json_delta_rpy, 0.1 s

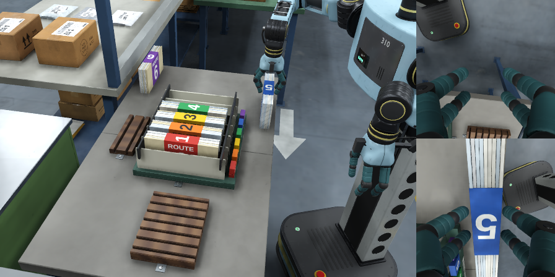R 324 -251 85, -1 0 -100, -93 36 1, 42, tips 19 -29 131, 19 29 131, -19 29 131, -19 -29 131. L 309 343 182, 0 0 -100, 25 97 0, 43, tips 19 30 131, 19 -30 131, -19 -29 131, -19 30 132. Base. Camera 814 888 811, -18 -76 -62, -98 21 2

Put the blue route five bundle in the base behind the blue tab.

{"right": {"grip": 0.29, "thumb": {"thumb_x": 0.0, "thumb_y": 2.5, "thumb_z": 1.0}, "index": {"index_x": 0.0, "index_y": -3.1, "index_z": 1.0}, "middle": {"middle_x": 0.0, "middle_y": -3.1, "middle_z": -0.4}, "ring": {"ring_x": 0.0, "ring_y": 2.6, "ring_z": 0.1}}}
